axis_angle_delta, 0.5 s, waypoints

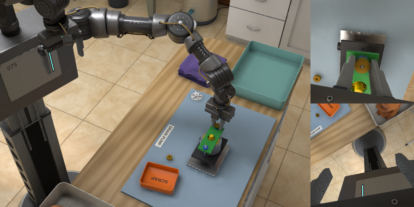R 314 38 1473, 0 0 -100, 0 -100 0, 110. L 573 529 997, 0 0 -100, 98 20 0, 25. Base. Camera 1213 -419 2281, -51 47 -72, 69 73 -1

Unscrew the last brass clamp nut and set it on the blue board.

right position: 0.0 0.0 0.0
left rotation: 0.00 0.00 1.00 47.6; gripper: 0.0
base: 0.0 0.0 0.0
